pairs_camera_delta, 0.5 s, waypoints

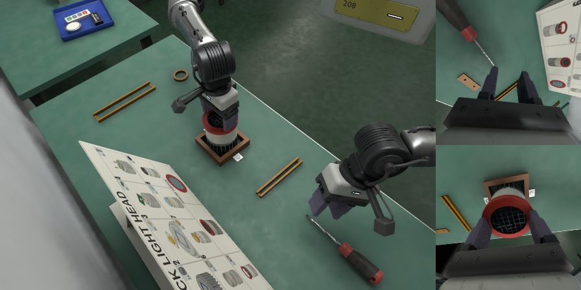R 4 -77 767, 7 57 82, -65 -60 47, 73. L 224 130 618, -31 70 65, -95 -19 -25, 38. Base. Camera 1537, -7 -57 -82

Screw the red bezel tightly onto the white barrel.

R: position x=+1 y=+1 z=+2 rotation rx=+4.3 ry=+35.4 rz=+51.1 grip=+1 | L: position x=+0 y=+0 z=+0 | base forward=+0 left=+0 turn_left=+0.0
